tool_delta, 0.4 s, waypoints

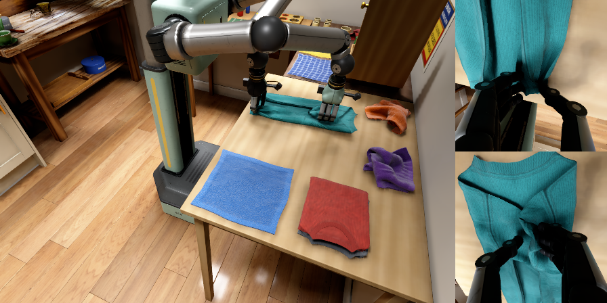R 404 676 915, 5 99 13, -31 14 -94, 26, tips 0 -23 145, 23 20 147, 0 21 147, -23 21 147. L 123 678 972, 6 99 16, -31 17 -94, 26, tips 0 23 145, 23 -21 146, 0 -21 146, -23 -21 147. Base. Camera 1508, 0 70 72, 100 -1 0

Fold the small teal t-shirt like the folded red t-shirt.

R500435508504500500499t500499500i500500500m500501500r500500500 L501441510t500500500i500500500m500501500r500500500 B500500500
